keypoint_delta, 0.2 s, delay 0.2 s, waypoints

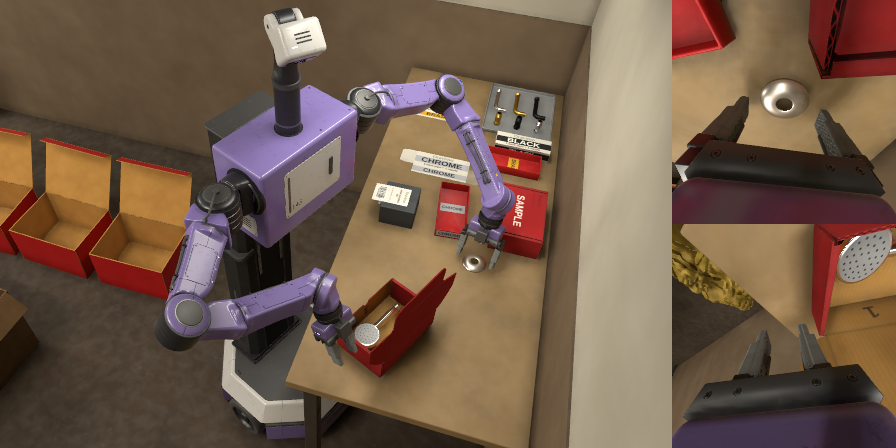R 49 1320 772, 30 91 -27, 68 0 73, 40. L 448 1408 1155, -14 97 -22, 84 0 -54, 94. Base. Camera 1440, 2 74 67, 100 -2 0

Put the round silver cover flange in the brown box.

R499500501501499498501500498 L499516499502500502502501502 B500500501
